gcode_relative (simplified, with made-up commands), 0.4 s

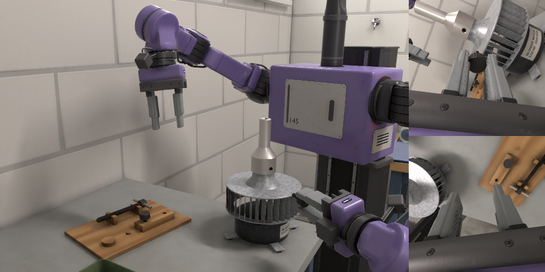R 582 -57 264, 1 17 -98, 70 -70 -11, 44. L 459 227 139, -25 -97 0, -21 5 -98, 23. Camera 1036 624 440, -61 -75 -24, -77 63 0

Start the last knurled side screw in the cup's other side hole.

T1 G91 G1 X28.5 Y-22.5 Z-93.3 A-6.0 B1.5 C-15.3 S43.7
T2 G91 G1 X0.0 Y0.0 Z0.0 A0.0 B0.0 C0.0 S0.1
